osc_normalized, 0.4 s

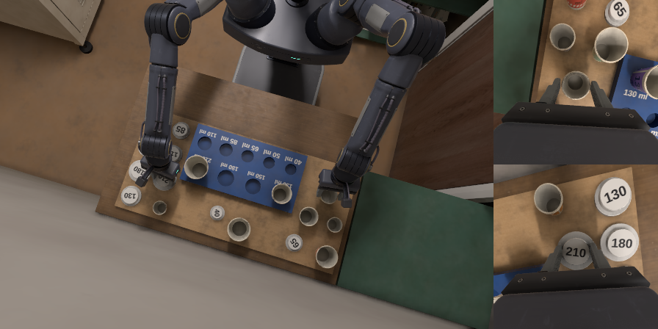R 726 -253 31, 34 -5 -94, -12 -99 0, 53. L 622 285 68, 34 4 -94, 13 -99 0, 59. Base. Camera 761 45 1119, -15 -4 -99, -29 96 0

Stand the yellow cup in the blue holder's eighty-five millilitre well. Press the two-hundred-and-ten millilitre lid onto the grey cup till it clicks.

[0.000, 0.000, 0.000, 0.000, 0.000, 0.000, 0.08, 0.003, -0.002, -0.032, 0.000, 0.000, 0.000, 0.03, 0.000, 0.000, 0.000]
